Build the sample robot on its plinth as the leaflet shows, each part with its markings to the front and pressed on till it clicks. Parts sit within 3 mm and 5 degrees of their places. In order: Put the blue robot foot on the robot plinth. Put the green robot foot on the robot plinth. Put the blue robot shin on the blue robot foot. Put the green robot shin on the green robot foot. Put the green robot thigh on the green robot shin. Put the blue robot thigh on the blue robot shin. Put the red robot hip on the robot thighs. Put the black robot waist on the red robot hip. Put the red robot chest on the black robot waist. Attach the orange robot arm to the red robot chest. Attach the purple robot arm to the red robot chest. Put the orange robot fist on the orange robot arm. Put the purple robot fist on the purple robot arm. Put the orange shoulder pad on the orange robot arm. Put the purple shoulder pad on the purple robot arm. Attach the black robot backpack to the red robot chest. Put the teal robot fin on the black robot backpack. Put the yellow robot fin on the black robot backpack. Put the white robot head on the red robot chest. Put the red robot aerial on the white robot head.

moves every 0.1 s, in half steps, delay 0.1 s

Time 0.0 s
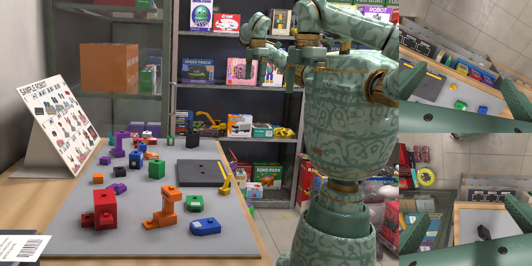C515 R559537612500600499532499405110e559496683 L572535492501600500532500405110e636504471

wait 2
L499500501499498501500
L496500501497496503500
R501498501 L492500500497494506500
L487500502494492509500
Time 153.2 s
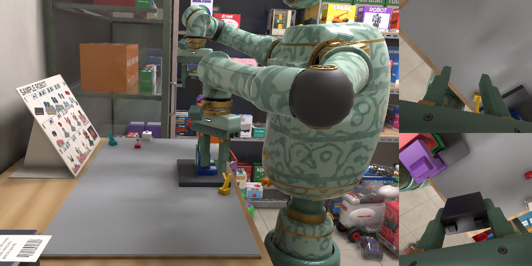C515 R498536548500600500405500530053e515488617 L511573445501600500430501572043e546519381

R498450408499584501500
R497478410497584500500
R498504411497582500500
R498536419499574501500
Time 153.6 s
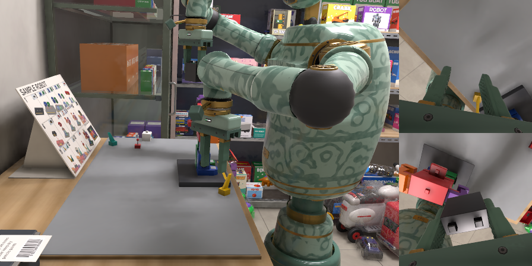C515 R497525528500600500442500581053e507482598 L512573445501600500430501572043e546519381

R498564431500564500500
R500584452500544500500
R500590472499526501500
R501574487499512501500
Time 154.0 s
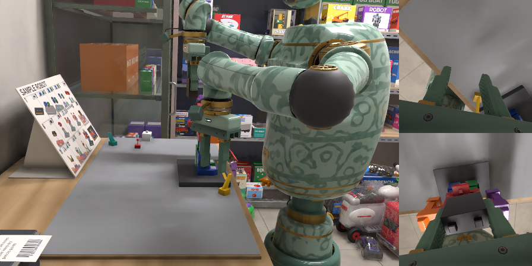C515 R497537513500600501485499599053e500490584 L511573444501600500430501572043e546519381

R501546496499504501500
R500520500
hold
R501500501
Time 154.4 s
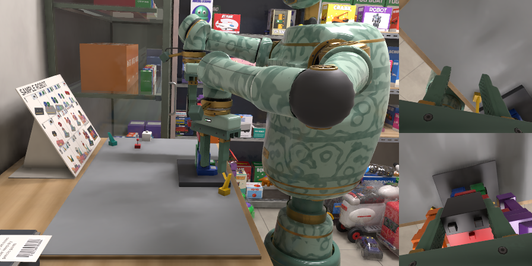C515 R496549511499600500491500600053e498498583 L511573445501600500430501572043e546519381

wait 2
R504504501
R507506501
R507506501
R504504501
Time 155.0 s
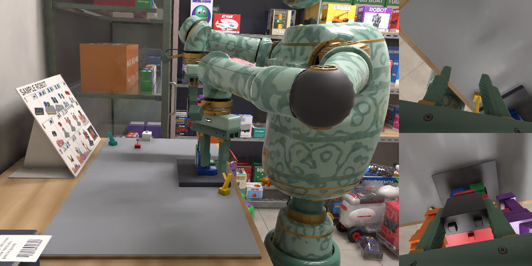C515 R497550511499600500491500600053e498498584 L511573444501600500430501572043e546519381

R503506500
R500506500
R500506500
R500506500
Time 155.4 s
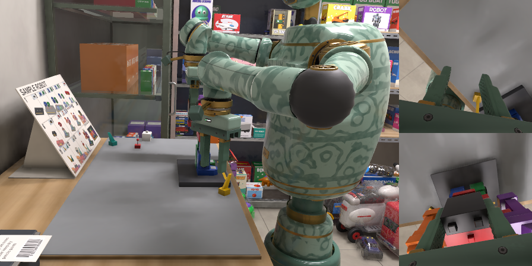C515 R497551512499600500491500600053e498499584 L511573444501600500430501572043e546519381

R503504500
hold
hold
hold
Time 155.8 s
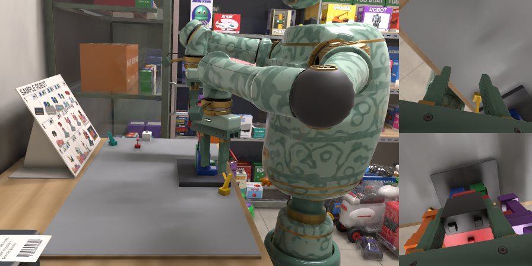C515 R498552512499600500491500600053e498500584 L511573445501600500430501572043e546519381

R500506500
R500512500
R501512501
hold
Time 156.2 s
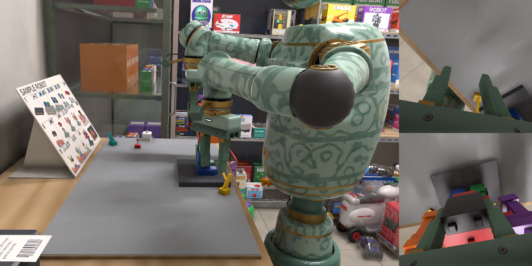C515 R497553512499600500491500600053e498500584 L512573445501600500430501572043e546519381

R503502500
R503494500
hold
R500494500
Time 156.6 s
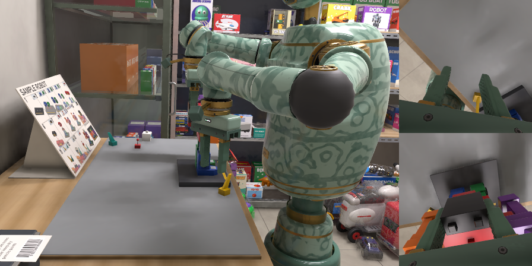C515 R498553511499600500491500600053e498500584 L511573444501600500430501572043e546519381

R500494500499500499500
hold
R501494501500500500515
hold
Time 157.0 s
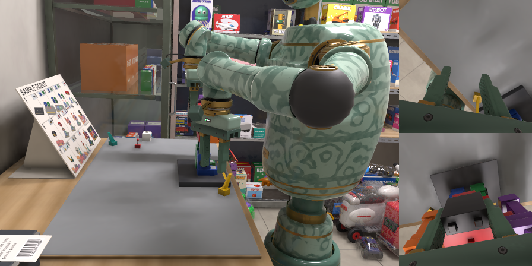C515 R497553512500600500491500600053e498500584 L511573445501600500430501572043e546519381

hold
hold
hold
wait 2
R501488499
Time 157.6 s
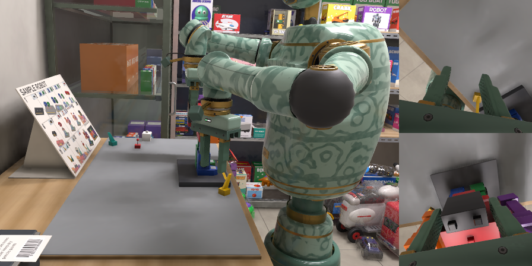C515 R497552512500600500491500600068e498500584 L511573444501600500430501572043e546519381

R500474500
R499454501
R496438507500506500500
R482430519497518500500
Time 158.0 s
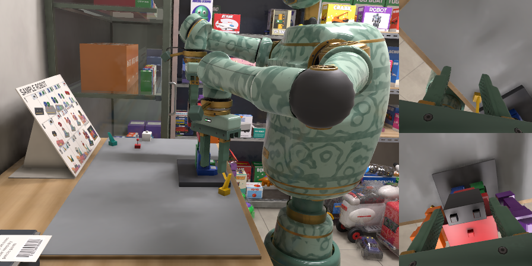C515 R497546512500600500491500600068e499496584 L511573444501600500430501572043e546519381

R466434531494530503476
R448452547493544504500
R435474560490556504500
R428496567489562503500
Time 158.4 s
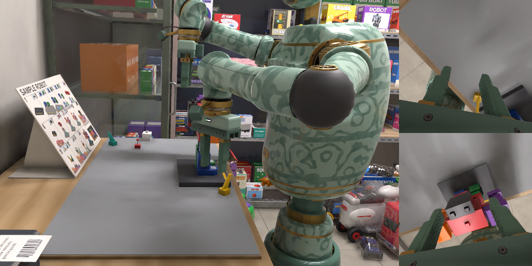C515 R490533518497600496514504599068e502490591 L512573444501600500430501572043e546519381

R426516570489564503500
R424534568487566502500
R426548567486564500500
R424558568486566500500
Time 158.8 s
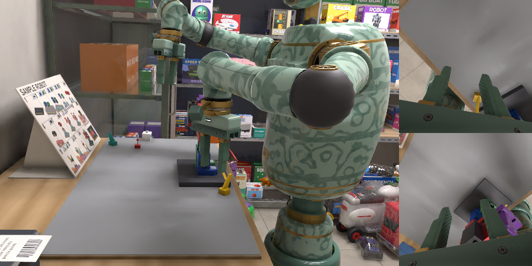C515 R474536533493599488559514580044e505496604 L511573445501600500430501572043e546519381

R424564568484564499500
R424568568483564497500
R424568568482564496500
R426566567482564496500
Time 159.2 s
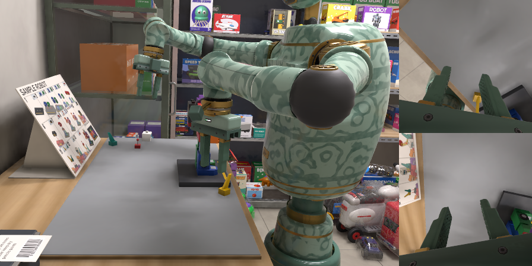C515 R456549548487597481590520539044e508509613 L511573445501600500430501572043e546519381

R426566567480564494500
R426566567480562494500
R426566567479562493500
R427566563477560492500
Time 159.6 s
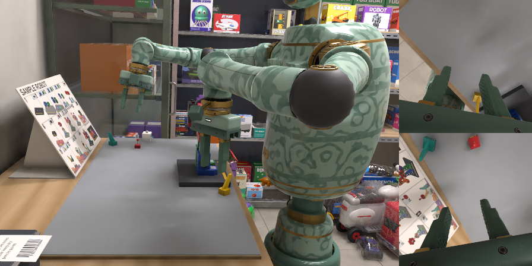C515 R439564564481595474598516489044e510520616 L511573445501600500430501572043e546519381

R430566560479556490500
R444558548483546492500
R458550534487534496500
R476536519493520499500
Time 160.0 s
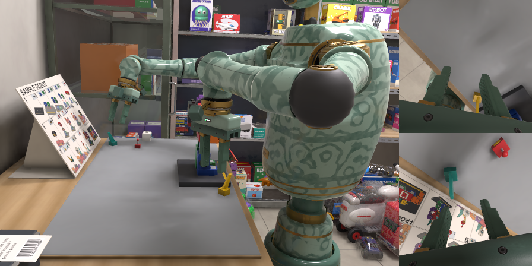C515 R424578577477592467586503449044e508528609 L511573445501600500430501572043e546519381

R490522507497508500500
R496508501
hold
R500498497
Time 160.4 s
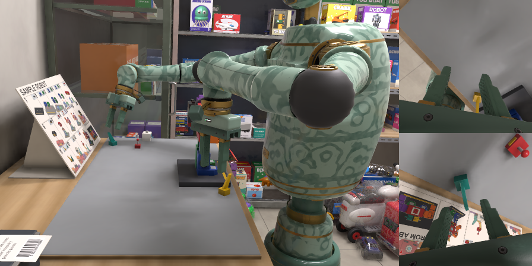C515 R420584580475591466580500441044e506530605 L511573445501600500430501572043e546519381

hold
hold
hold
R500510500
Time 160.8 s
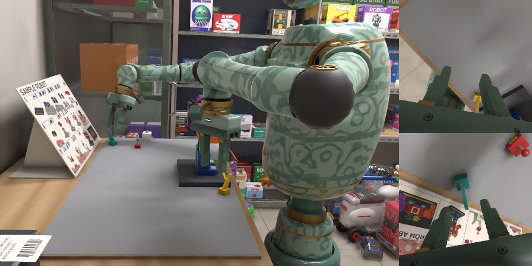C515 R420583580475591466581500441044e506530605 L511573445501600500430501572043e546519381

R500522500
R500536497
R501544499
R500546500
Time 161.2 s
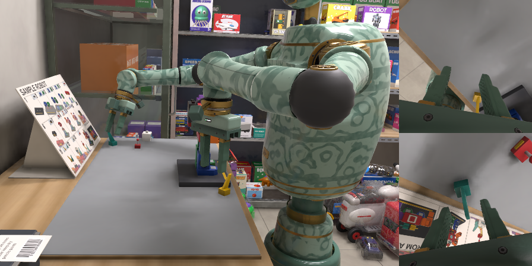C515 R420590579475591466581500441044e506532604 L511573445501600500430501572043e546519381

R501542501
R503532500
R500520500500498500460
R500510500500498500460
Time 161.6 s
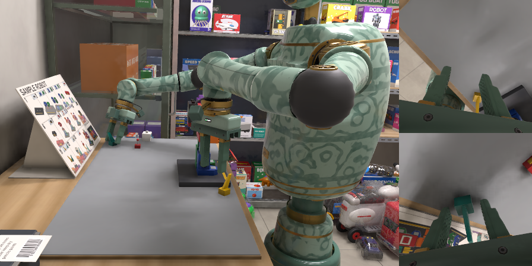C515 R420598579475591466581500441044e506536600 L511573445501600500430501572043e546519381

R501502499500500500470
hold
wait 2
R501496501
R501490499501500501500
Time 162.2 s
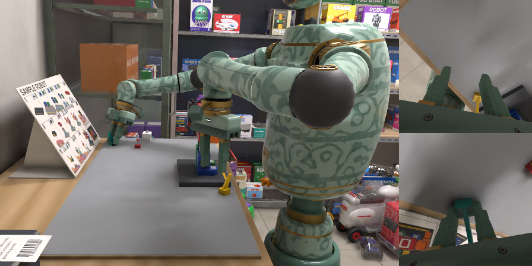C515 R420599580475591466581500441024e505536599 L511573445501600500430501572043e546519381

R504476496503494503500
R511468491507486504500
R523460483513472507500
R531456474518458510500
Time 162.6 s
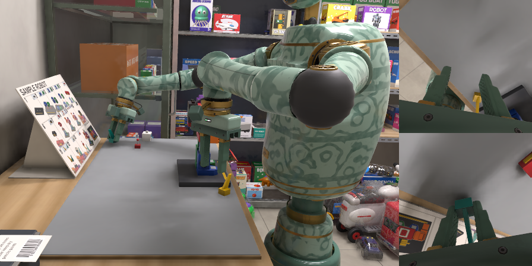C515 R421594578475591467584504446024e507535603 L511573445501600500430501572043e546519381

R541454467524448513500
R545454463527442513500
R546454461526438511500
R546454461526436508500
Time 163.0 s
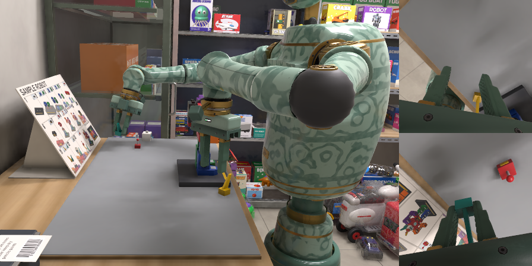C515 R430585572477594475596519482024e510530612 L511573445501600500430501572043e546519381

R548454463527436507500
R545454463527436507500
R545454463525436505500
R546454461525436503500
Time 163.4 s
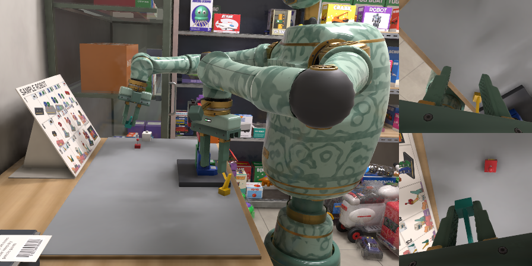C515 R440575563479597485591525533024e510522614 L511573445501600500430501572043e546519381

R546452461525436500500
R546452461524436498500
R545452460524434498500
R544452462523434497500
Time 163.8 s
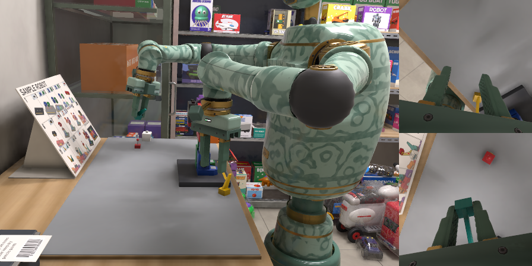C515 R451565555483598495563515576024e508512612 L511573445501600500430501572043e546519381

R546452461523434494500
R546454461524436493500
R546454461523436491500
R546452461521436490500
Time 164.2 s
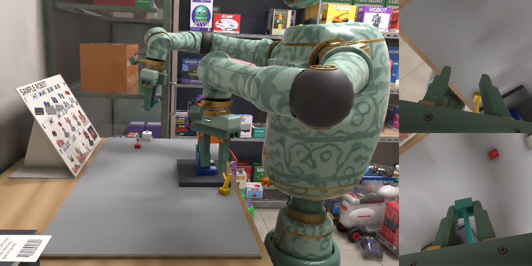C515 R461555547486599505518498598024e505501606 L511573445501600500430501572043e546519381

R545452463520436489500
R546452461521436487500
R545454463520438486500
R545454463520438483500
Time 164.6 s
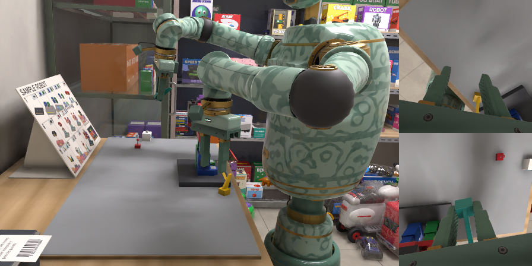C515 R471545538488598515468482593024e504489597 L511573445501600500430501572043e546519381

R545458463518438481500
R546460461518436481500
R546470461518436479500
R546480461518438476500
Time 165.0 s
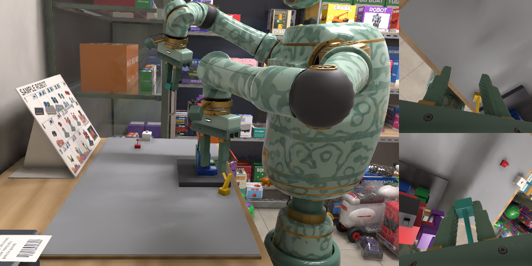C515 R481536530491596525426477563024e505478585 L511573445501600500430501572043e546519381

R545490463517440474500
R545500463515440476500
R541510467514446477500
R537516471513454479500
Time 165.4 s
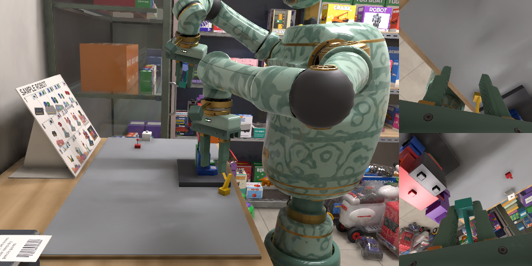C515 R491534521494594535403487519024e507472572 L511573444501600500430501572043e546519381

R524518481507468484500
R514518489504482490500
R508514494503492494500
R503508497
